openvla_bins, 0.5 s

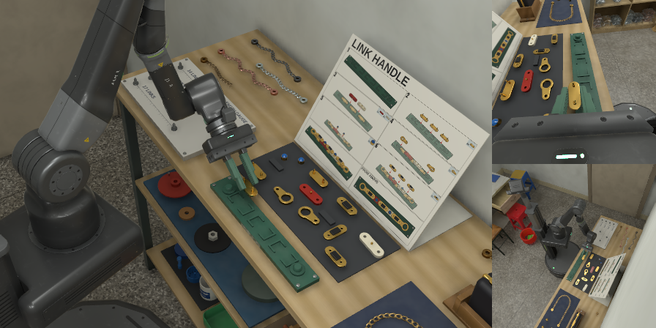R 3 41 1497, 42 91 -7, -85 36 -38, 22. Base. Camera 1972, 0 -72 -69

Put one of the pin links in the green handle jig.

116 149 128 128 127 127 0 128 128 128
